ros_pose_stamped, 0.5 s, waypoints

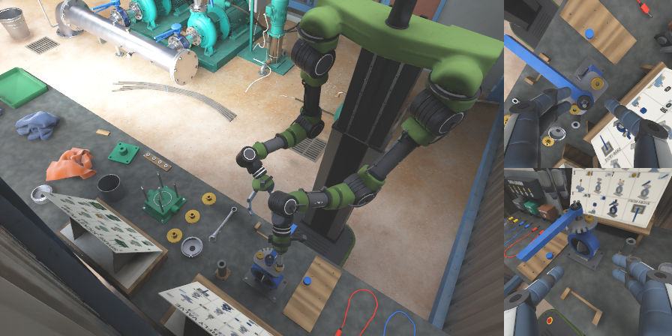R 448 -138 1046, 65 50 -57, 60 -80 0, 69, tips 0 -44 145, 12 43 146, -12 43 147. L 577 23 1095, 0 3 -100, 81 59 1, 48, tips 0 33 145, 12 -32 146, -12 -32 146. Base. Camera 1039 209 2207, -51 -35 -79, -61 79 3
right_pose: {position: {x: 0.4479, y: -0.1385, z: 1.0462}, orientation: {x: -0.841, y: -0.281, z: -0.438, w: 0.149}}
right_gripper: {position: 0.0693}
right_thumb: {thumb_x: 0.0000, thumb_y: -0.0436, thumb_z: 0.1452}
right_index: {index_x: 0.0115, index_y: 0.0427, index_z: 0.1464}
right_middle: {middle_x: -0.0115, middle_y: 0.0429, middle_z: 0.1469}
left_pose: {position: {x: 0.5775, y: 0.0232, z: 1.0947}, orientation: {x: -0.453, y: -0.891, z: -0.012, w: 0.007}}
left_gripper: {position: 0.0477}
left_thumb: {thumb_x: 0.0000, thumb_y: 0.0331, thumb_z: 0.1453}
left_index: {index_x: 0.0115, index_y: -0.0318, index_z: 0.1465}
left_middle: {middle_x: -0.0115, middle_y: -0.0316, middle_z: 0.1463}
base: {forward: 0.0000, left: 0.0000, turn_left: 0.000}

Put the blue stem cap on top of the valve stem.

right_pose: {position: {x: 0.4476, y: -0.1378, z: 1.0464}, orientation: {x: -0.841, y: -0.281, z: -0.438, w: 0.149}}
right_gripper: {position: 0.0697}
right_thumb: {thumb_x: 0.0000, thumb_y: -0.0437, thumb_z: 0.1451}
right_index: {index_x: 0.0115, index_y: 0.0435, index_z: 0.1462}
right_middle: {middle_x: -0.0115, middle_y: 0.0432, middle_z: 0.1469}
left_pose: {position: {x: 0.5151, y: 0.1268, z: 1.0621}, orientation: {x: -0.332, y: -0.943, z: 0.000, w: 0.002}}
left_gripper: {position: 0.0480}
left_thumb: {thumb_x: 0.0000, thumb_y: 0.0332, thumb_z: 0.1452}
left_index: {index_x: 0.0115, index_y: -0.0324, index_z: 0.1463}
left_middle: {middle_x: -0.0115, middle_y: -0.0321, middle_z: 0.1459}
